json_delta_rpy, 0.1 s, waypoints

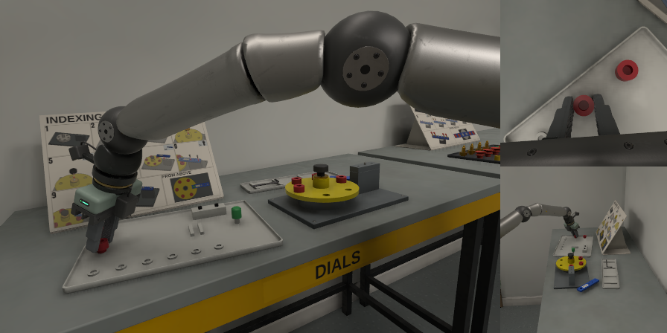R 639 -551 29, 31 -28 -91, -68 -74 0, 25. Camera 587 10 260, -42 -88 -22, -89 44 -6

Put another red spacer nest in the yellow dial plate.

{"arm": {"position": {"x": -0.7, "y": 0.0, "z": 8.0}, "grip": 0.00}}
